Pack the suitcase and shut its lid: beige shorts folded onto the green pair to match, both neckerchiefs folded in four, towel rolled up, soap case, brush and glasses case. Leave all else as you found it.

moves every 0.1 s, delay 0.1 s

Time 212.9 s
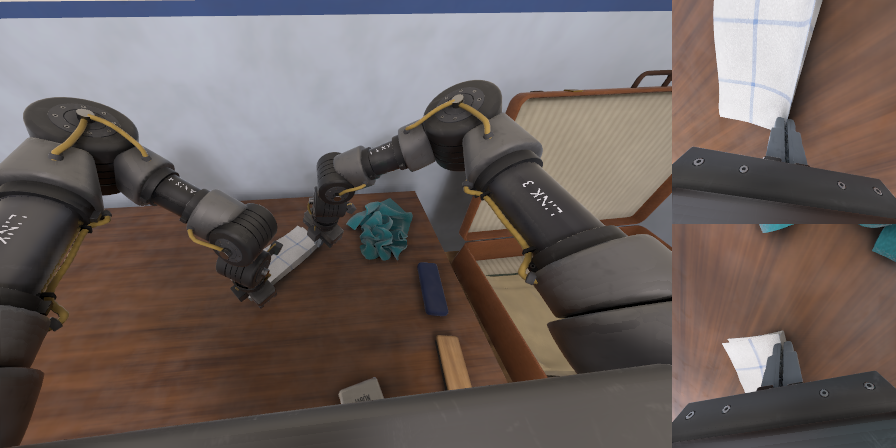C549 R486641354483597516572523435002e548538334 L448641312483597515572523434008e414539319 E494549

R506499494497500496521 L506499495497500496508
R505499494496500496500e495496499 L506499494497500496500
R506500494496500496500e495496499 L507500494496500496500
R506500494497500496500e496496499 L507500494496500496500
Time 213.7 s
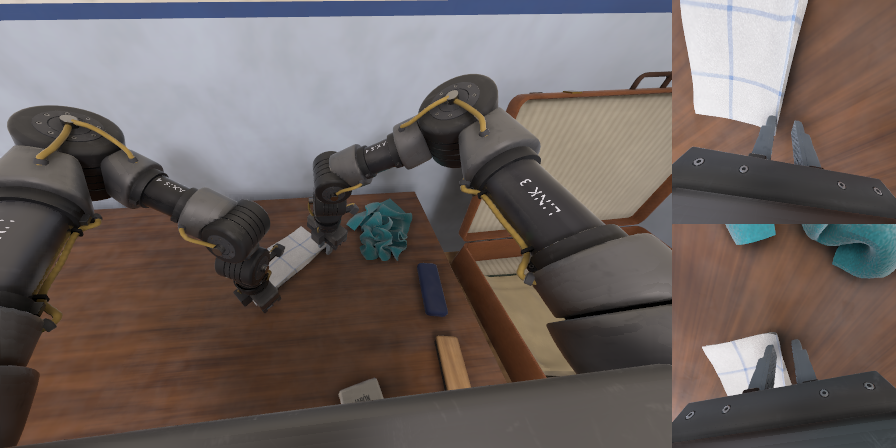C549 R491641349493600506574509433023e545536333 L453641307493600506573509433023e409540318 E494549

R507497493497501496505 L507497494496500496505
R504482496497503497500 L501482499497502497500
R501464498497504498509 L495465504498505498509
R500454499498505498500 L492454508498506498500
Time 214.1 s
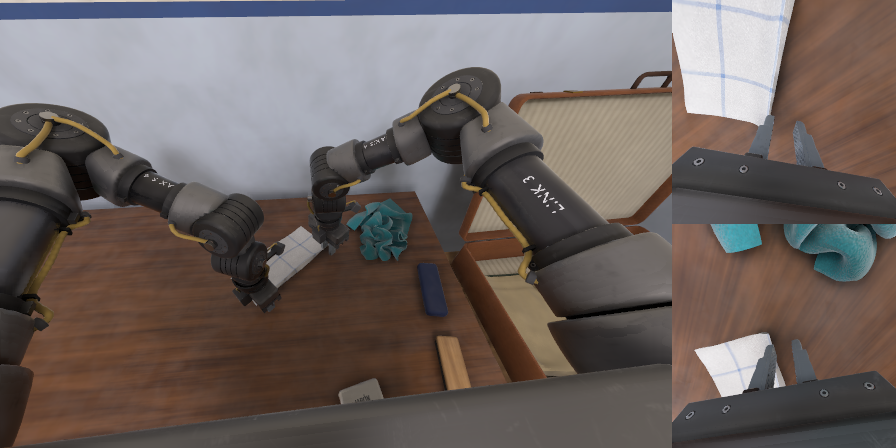C549 R493637347498600502572503431030e545534333 L454637305498600502572503431032e406539317 E494549

R500455498498506498500 L492455507498506498500
R500471499 L494471505
hold
L500500501
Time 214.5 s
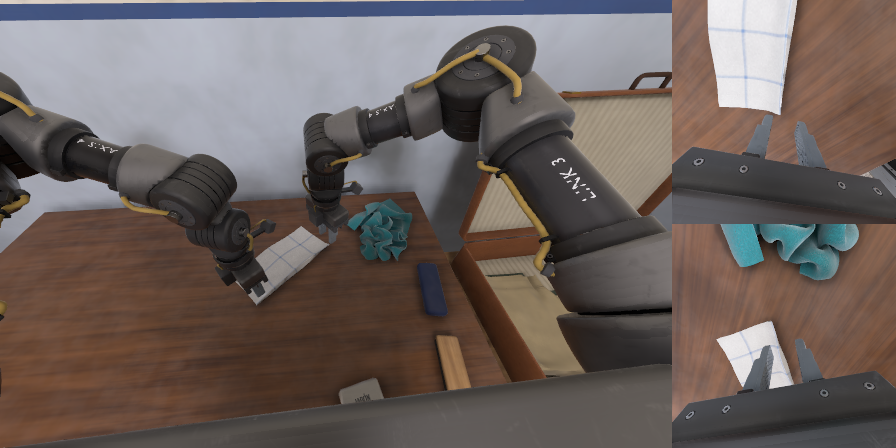C549 R493622347500600500568500427032e546523331 L452622308500600500568500426032e397526312 E494549

hold
hold
hold
hold
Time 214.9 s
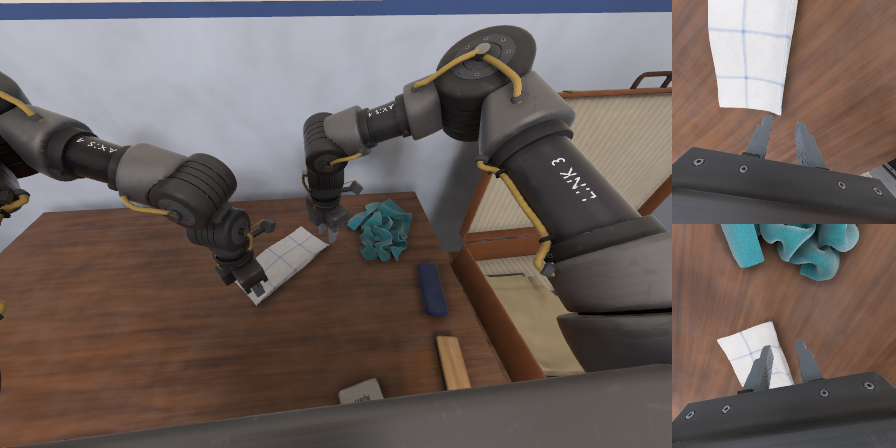C549 R493622347500600500568500427032e546523331 L452622308500600500568500427032e397526311 E494549

R500500499 L500500500
hold
hold
hold
R499500499500504500500 L495500502500504500500
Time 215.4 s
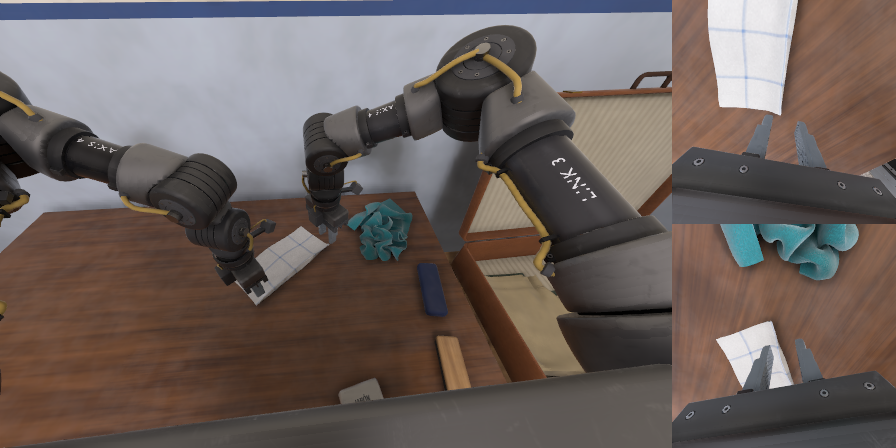C549 R493622346500600500568500427032e546523331 L452622308500600500568500427032e397526311 E494549

R498500498500508500500 L490500505500508500500
R497500496500513500500e498500500 L484500509500513500500e485497492
R496500495500517500503 L481500511500516500503
R496500495500519500500 L481499513500518500500
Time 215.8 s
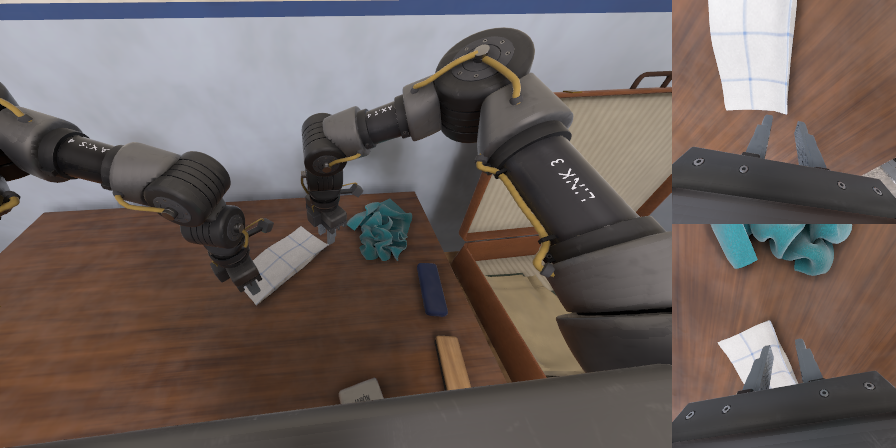C549 R492622345500600500560500420032e546524331 L448622310500600500560500420032e394526310 E494549

R495500494500519500504 L482499514501518500500
R494500494500519500500 L484500515501518500500
R494500493500519500500 L486500515500518500500
R493500493500519500500 L488500516500518500500
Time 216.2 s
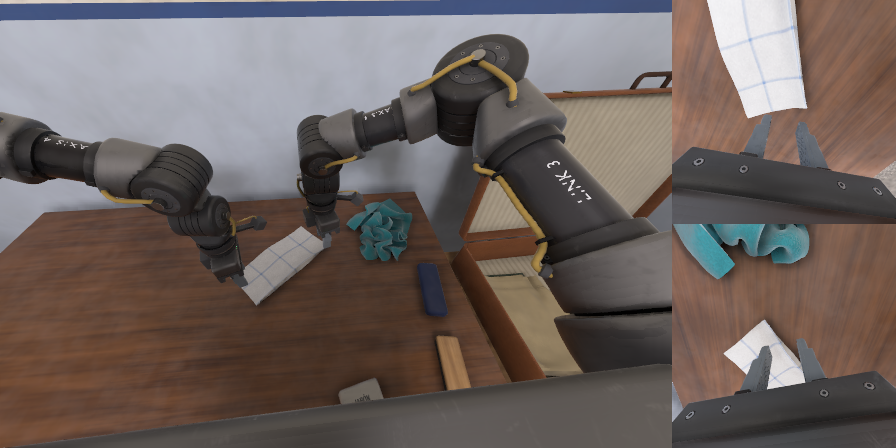C549 R491622343500600500537500407036e545526331 L441622316500600500538500407035e387526306 E494549

R493500493500519500500 L490500517500518500503
R493500493499519500500 L493500517500518501500
R493500493499519500503 L495500518500518500504
R491500492500518502500e498502500 L497500520500518498500
